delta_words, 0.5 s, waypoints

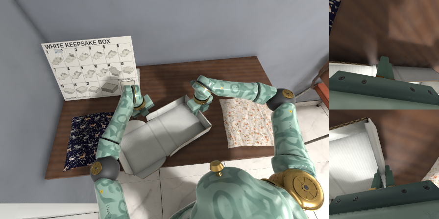R 145 730 402, 0 100 0, 85 0 52, 8. L -107 737 399, 18 98 11, 84 -21 51, 0. Base. Camera 764, -2 87 50, 100 2 0

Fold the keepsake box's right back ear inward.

R right 1 down 16 tipaway 0 close 3 L right 0 B500500500
